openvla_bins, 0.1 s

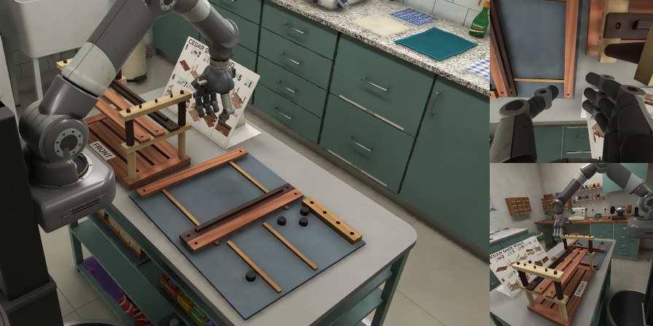R -97 -162 1735, -10 79 61, -63 -52 57, 47, tips 0 -36 176, 30 34 178, 0 34 178, -30 34 178. Base. Camera 1131, 8 -80 -59

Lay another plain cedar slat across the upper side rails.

128 142 139 128 128 128 79 128 128 128 128 128 128 128 128 128 128 128 128 128 128 128
